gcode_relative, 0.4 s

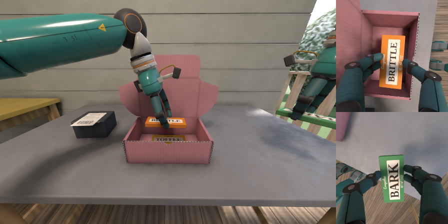R 475 -349 157, 11 5 -99, 53 -85 2, 46, tips 0 -31 145, 12 32 146, -12 32 146. L 510 7 118, 6 -32 -94, -100 -1 -6, 43, tips 0 31 145, 12 -27 146, -12 -32 147. Base. Head 0 22. Camera 201 0 266, 93 0 -38, 0 -100 0

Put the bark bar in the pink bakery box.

T1 G91 G1 X0.0 Y0.0 Z0.0 A0.0 B0.0 C0.0 S30.8
T2 G91 G1 X0.3 Y-3.2 Z-3.3 A0.1 B0.2 C-0.3 S28.5
